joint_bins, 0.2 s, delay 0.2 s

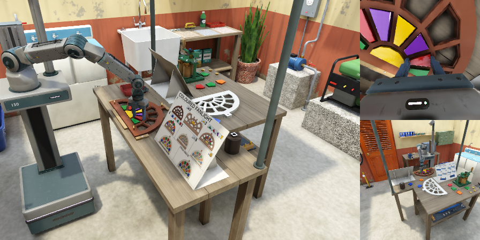R joints -46 70 26 70 -34 48 -50, 382 546 31, 1 0 -100, 78 63 0, 53. Torso joints 615. Base. Camera 1689 70 870, -73 43 -53, 49 87 3

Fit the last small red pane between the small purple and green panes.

128 128 128 128 128 128 128 158 128 128 128 128
